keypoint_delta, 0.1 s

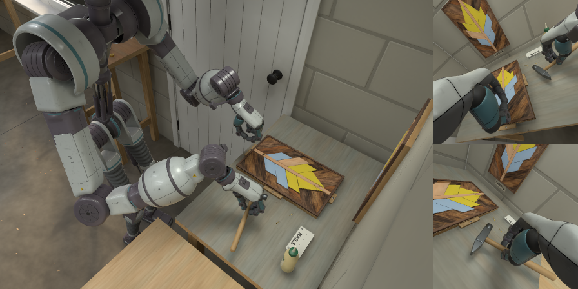R 135 967 615, 5 100 -2, 93 -6 -36, 7, tips 20 48 153, 32 75 154, 8 76 154. L 145 890 874, 1 100 0, -90 1 43, 0, tips 24 -49 132, 28 -66 135, 9 -54 85. Base. Camera 1897, 2 73 69, 100 -3 0

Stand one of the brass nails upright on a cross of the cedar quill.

R524510512509500496493500495t504533485i499481492m499484493 L500500500500500500500500500t500499500i501501500m500500500 B500500500
